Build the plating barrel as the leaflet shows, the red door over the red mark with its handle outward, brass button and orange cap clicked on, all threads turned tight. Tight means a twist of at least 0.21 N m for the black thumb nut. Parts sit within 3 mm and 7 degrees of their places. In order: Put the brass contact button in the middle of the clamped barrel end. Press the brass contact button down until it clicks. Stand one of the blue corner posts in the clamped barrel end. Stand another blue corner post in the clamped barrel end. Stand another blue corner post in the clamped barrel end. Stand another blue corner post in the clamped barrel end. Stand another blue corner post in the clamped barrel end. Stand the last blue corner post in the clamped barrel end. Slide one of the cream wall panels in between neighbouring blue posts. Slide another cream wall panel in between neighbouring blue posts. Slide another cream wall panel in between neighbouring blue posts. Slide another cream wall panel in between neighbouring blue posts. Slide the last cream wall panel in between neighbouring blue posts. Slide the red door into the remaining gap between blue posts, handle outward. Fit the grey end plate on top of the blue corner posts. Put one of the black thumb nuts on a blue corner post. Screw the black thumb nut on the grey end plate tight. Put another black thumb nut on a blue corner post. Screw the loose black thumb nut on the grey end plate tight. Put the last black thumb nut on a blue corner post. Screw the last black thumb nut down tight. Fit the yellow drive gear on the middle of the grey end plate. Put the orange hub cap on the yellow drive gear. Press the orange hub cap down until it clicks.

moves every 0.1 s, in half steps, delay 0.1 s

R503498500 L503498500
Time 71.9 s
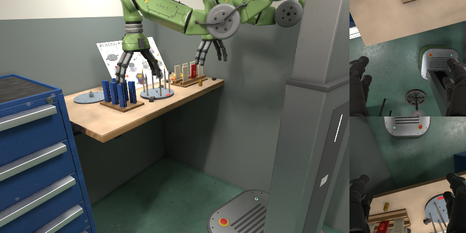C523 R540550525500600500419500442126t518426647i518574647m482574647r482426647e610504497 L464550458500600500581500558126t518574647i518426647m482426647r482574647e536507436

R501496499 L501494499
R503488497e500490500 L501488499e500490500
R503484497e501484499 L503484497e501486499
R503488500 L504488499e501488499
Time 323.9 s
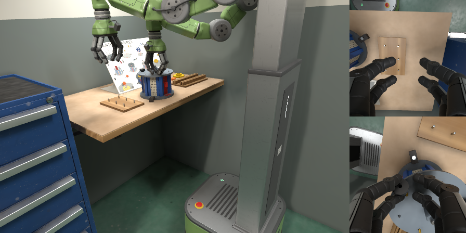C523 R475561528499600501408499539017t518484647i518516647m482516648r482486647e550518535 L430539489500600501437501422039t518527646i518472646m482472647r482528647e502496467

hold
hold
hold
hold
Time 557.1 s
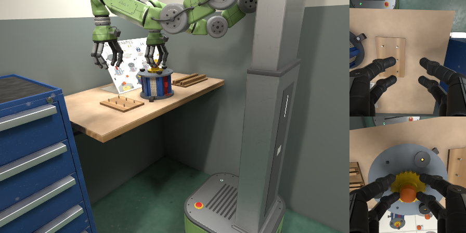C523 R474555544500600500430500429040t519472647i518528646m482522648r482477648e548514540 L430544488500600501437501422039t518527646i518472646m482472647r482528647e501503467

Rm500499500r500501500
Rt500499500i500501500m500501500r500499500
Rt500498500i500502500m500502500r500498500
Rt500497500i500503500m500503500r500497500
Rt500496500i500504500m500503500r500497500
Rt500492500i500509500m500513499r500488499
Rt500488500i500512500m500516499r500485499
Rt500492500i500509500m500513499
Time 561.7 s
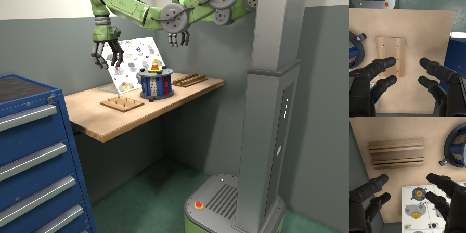C523 R503538603500600500430500429064t519460647i518540646m482540647r482460647e560502558 L430544489500600501437500422039t518527646i518472646m482472647r482528647e501503467

hold
hold
hold
hold
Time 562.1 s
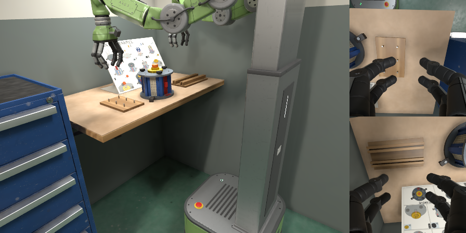C523 R503538603500600500430500429064t519460647i518540646m482540647r482460647e560502558 L430544489500600501437500422039t518527646i518472646m482472647r482528647e501503467

done
